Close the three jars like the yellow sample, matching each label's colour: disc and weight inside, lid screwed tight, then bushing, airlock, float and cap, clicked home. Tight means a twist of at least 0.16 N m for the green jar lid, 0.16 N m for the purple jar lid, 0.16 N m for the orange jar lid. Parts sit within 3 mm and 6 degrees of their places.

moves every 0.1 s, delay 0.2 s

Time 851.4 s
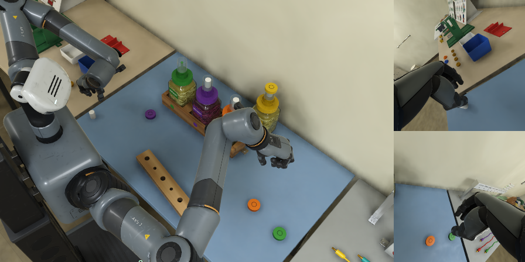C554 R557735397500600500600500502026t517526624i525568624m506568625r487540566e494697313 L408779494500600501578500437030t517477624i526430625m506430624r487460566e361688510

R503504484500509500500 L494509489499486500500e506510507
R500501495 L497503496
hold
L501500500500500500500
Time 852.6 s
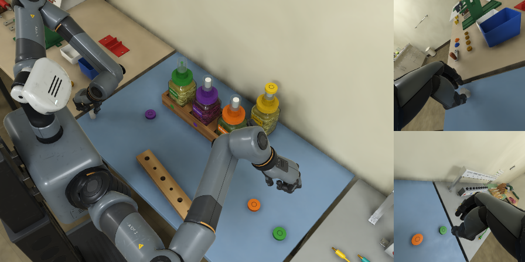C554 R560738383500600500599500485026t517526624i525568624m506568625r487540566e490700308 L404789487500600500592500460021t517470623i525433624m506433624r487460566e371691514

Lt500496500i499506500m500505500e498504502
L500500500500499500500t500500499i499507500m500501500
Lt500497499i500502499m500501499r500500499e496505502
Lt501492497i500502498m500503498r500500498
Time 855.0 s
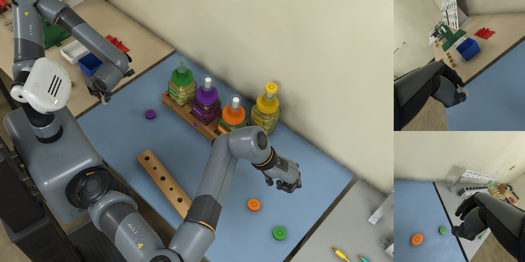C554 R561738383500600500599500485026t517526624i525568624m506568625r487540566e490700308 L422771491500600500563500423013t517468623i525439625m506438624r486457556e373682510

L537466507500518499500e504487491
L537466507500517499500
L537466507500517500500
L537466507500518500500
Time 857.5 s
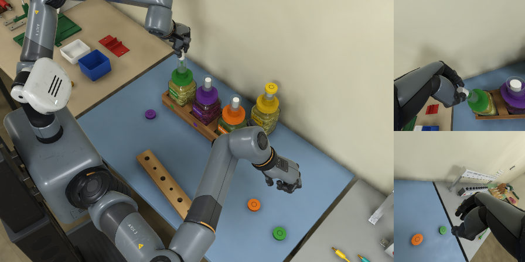C554 R560738383500600500599500485026t517526624i525568624m506568625r487540566e490700308 L490730504500600500460500408013t517468623i525439625m506438624r486457556e392673504

L500502501
L501505501
L501509501
L500511500
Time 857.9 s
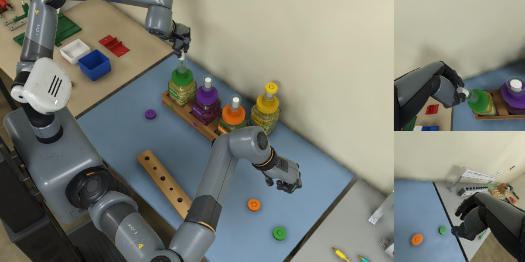C554 R560738383500600500599500485026t517526624i525568624m506568625r487540566e490700308 L490731504500600500460500408013t516468623i525439625m506438624r486457556e392673504

L500512500
L500511500
L500509500
L500506500t501493498i500503499m500503499
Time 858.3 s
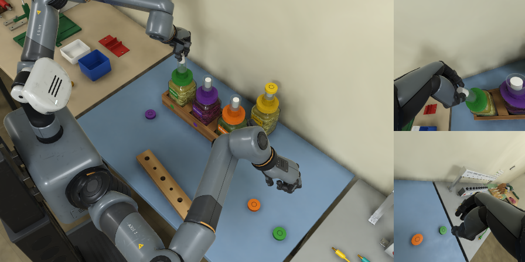C554 R560738383500600500599500485026t517526624i525568624m506568625r487540566e490700308 L490735504500600500460500408013t516468623i525439625m506438624r486457556e393674504

Lt500497500i500501500m500501500
Lt500501500i500499500m500499500
Lt500501500i500499500m500499500
Lt500502500i500498500m500498500
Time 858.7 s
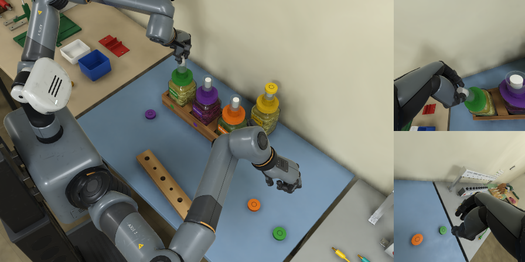C554 R561738383500600500599500485026t517526624i525568624m506568625r487540566e490700308 L490738504500600500460500408015t516469624i525438625m506437625r486457556e394674505

L500500500t500502500i500498500m500498500
Lt500503500i500497500m500497500
Li500496500m500497500r500501503
Lt501502500r500501505
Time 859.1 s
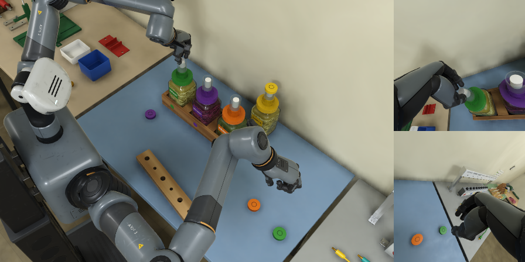C554 R560738383500600500599500485026t517526624i525568624m506568625r487540566e490700308 L490738504500600500460500408019t516471623i525436625m506435625r486457556e394674505

Lr500501505
Li500499500r500501506
Lr500501505
Lr500501504
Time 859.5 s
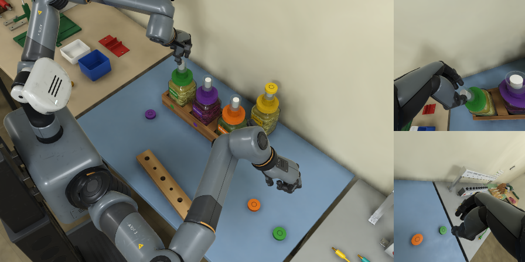C554 R560738383500600500599500485026t517526624i525568624m506568625r487540566e490700308 L490738504500600500460500408024t517474623i525433625m506433625r487459562e394675505

hold
L500499500
hold
hold
hold
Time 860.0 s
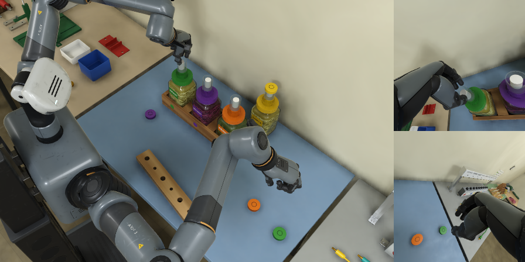C554 R560738383500600500599500485026t517526624i525568624m506568625r487540566e490700308 L490737504500600500460500408024t517474623i525433625m506433625r487460566e394674505

L501498506
L502497512
L502498515
L501500514
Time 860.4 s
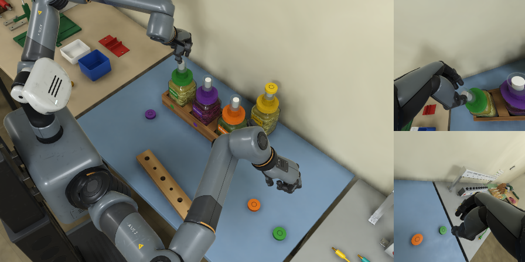C554 R560738383500600500599500485026t517526624i525568624m506568625r487540566e490700308 L491737507500600500460500408024t517474623i525433625m506433625r487460566e394675505

L501502508
L500505502
L500506500
L500505500
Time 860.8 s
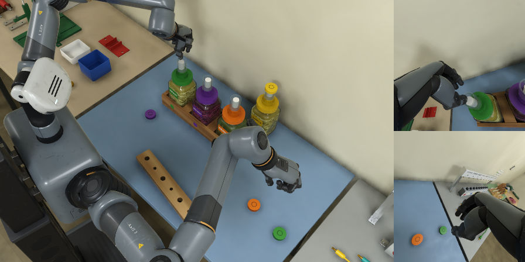C554 R560738383500600500599500485026t517526624i525568624m506568625r487540566e490700308 L491738511500600500460500408024t517474623i525433625m506433625r487460566e393676506

L500503500
L500502500
L501501500
L502501501e502497498
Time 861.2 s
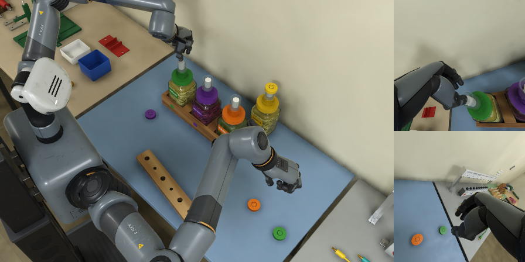C554 R560738383500600500599500485026t517526624i525568624m506568625r487540566e490700308 L491739511500600500460500408024t517474623i525433625m506433625r487460566e394676506

L502501502
L502501501
hold
hold
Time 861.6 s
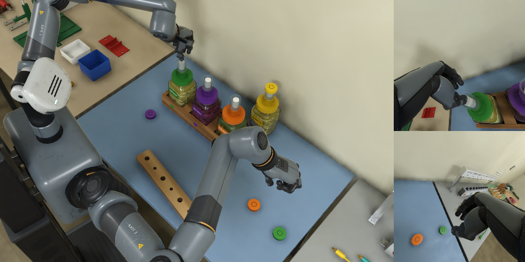C554 R560738383500600500599500485026t517526624i525568624m506568625r487540566e490700308 L492739511500600500460500408025t517474623i525433625m506433625r487460566e394676506

hold
L500500501
L500499501
L500496500
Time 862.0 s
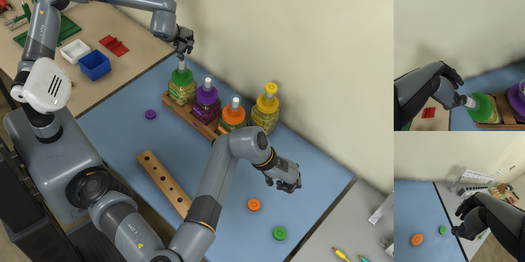C554 R560738383500600500599500485026t517526624i525568624m506568625r487540566e490700308 L492739511500600500460500408025t517474623i525433625m506433625r487460566e394676506

L500494500
L500493500
hold
L500498500
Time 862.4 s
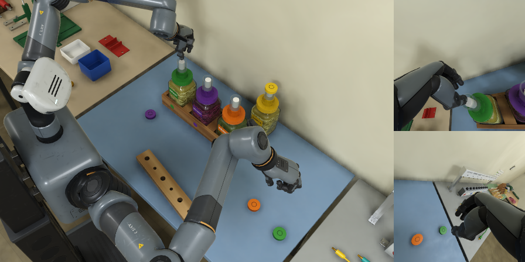C554 R560738383500600500599500485026t517526624i525568624m506568625r487540566e490700308 L492737511500600500460500408025t517474623i525433625m506433625r487460566e394675506

hold
hold
L497492498500503500500
L493485496500507500500t500503500i500497500m500497500
L481482489500512500500t500508500i501492500m500491500
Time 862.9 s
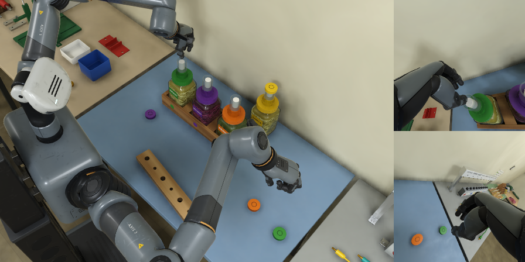C554 R561738383500600500599500485026t517526624i525568624m506568625r487540566e490700308 L492736511500600500459500409025t517474623i525433625m506433625r487460566e394675506

L468486481500515500500t500513500i501487500m500487500
L460497476500516500500
L458509474500516500500m500494500
L461523475500516501500
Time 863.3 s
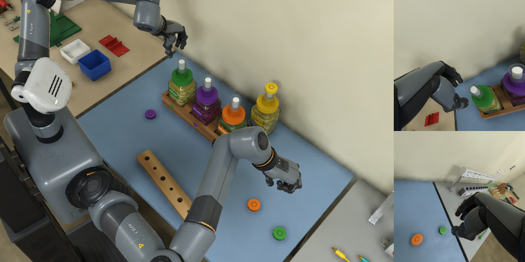C554 R561738383499600500599501485026t517526624i525568624m506568625r487540566e490700308 L482730505501600500443501418045t517484624i526422625m506422625r487460566e383676507

L466534478500516501500e463520503
L473542483499516501500e469521502
L478546486499516501500e475522503
L483549489500516500500e481520503
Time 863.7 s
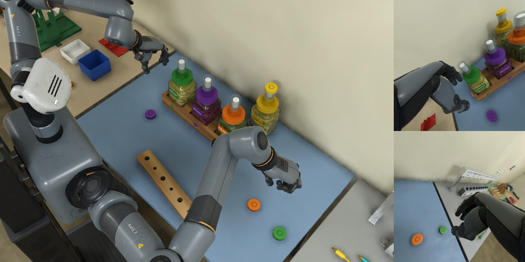C554 R560738383499600500599501485026t517526624i525568624m506568625r487540566e490700308 L466741495501600501425501434052t517487623i527419625m506419625r487460566e364684509

L487551492500516500500
L490552494499516500500
L493552496500516500500
L496550497500516500500
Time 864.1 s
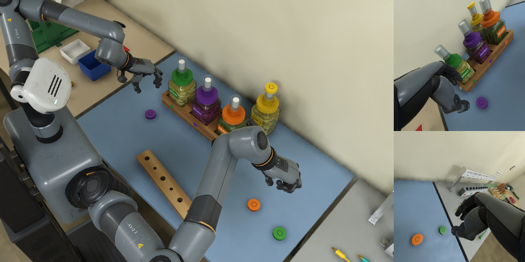C554 R560738383500600500599500485026t517526624i525568624m506568625r487540566e490700308 L459763490500600500411500455052t517488623i527419625m506419625r487460566e356693510

L497547498500516500500
L498537499500516500500e511502505
L499526500500515500500
L500512501500509500500
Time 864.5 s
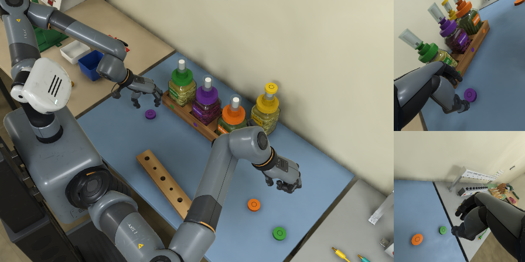C554 R560738383500600500599500485026t517526624i525568624m506568625r487540566e490700308 L457785489500600500402500478052t517488623i527419625m506419625r487460566e358697513

L500504500
hold
hold
L503507500
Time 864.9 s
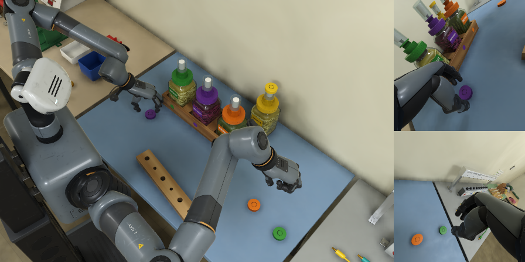C554 R560738383500600500599500485026t517526624i525568624m506568625r487540566e490700308 L457790489500600500401500489052t517488623i527419625m506419625r487460566e361697514

L506515501t500498500i500502500m500503500
L505517501t500495500m500502500
L502515501t500497500i500502500m500502500
L500509500t500495500i500505500m500505500
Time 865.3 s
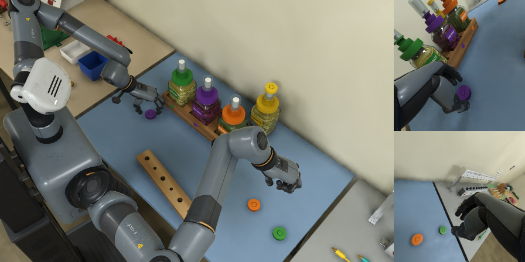C554 R560738383500600500599500485026t517526624i525568624m506568625r487540566e490700308 L459794489500600500401500489050t517487623i527420625m506420625r487460566e365697515

L500504500t500496500m500505500
Lt500496500i500505500m500505500
Lt500496500i499505500m500505500
Li499505500m500505500
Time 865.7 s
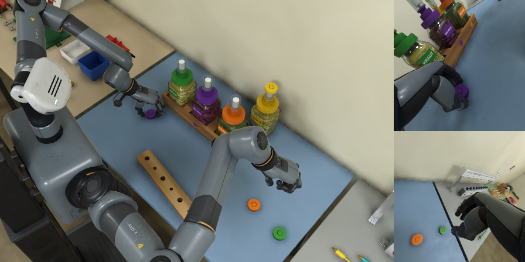C554 R560738383500600500599500485026t517526624i525568624m506568625r487540566e490700308 L459797489500600500401500489041t517482623i526425625m506425625r487460566e368698517

Lt500501500i499506500m500500499
Lt500499500i500501500m500501500
Lt501494499i500502499m500503499r500500499
Lt501489499i500503499m500505499r500500497
